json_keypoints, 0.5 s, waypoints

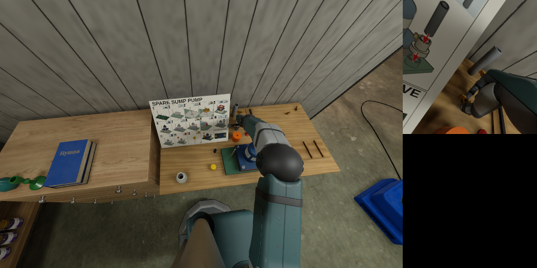R 236 669 866, -2 -7 -100, 27 96 -7, 5, tips 15 32 124, 15 61 126, 6 43 74. Base. Head 83 62. Camera -52 237 1635, 6 47 -88, 99 -12 0
{"arm": {"points": [237.9, 676.9, 985.9, 232.3, 656.9, 867.1, 239.2, 681.1, 865.3], "thumb": [15.3, 32.0, 124.2], "index": [15.4, 61.2, 125.5], "middle": [6.2, 43.4, 74.3]}, "base": [0.0, 0.0, 0.000], "head": [1.451, 1.081]}

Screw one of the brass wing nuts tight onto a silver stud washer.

{"arm": {"points": [238.1, 677.1, 986.0, 233.1, 659.6, 867.0, 238.6, 678.8, 865.6], "thumb": [16.3, 45.4, 120.0], "index": [17.7, 47.8, 121.1], "middle": [6.1, 43.4, 71.3]}, "base": [0.1, 0.0, 0.000]}
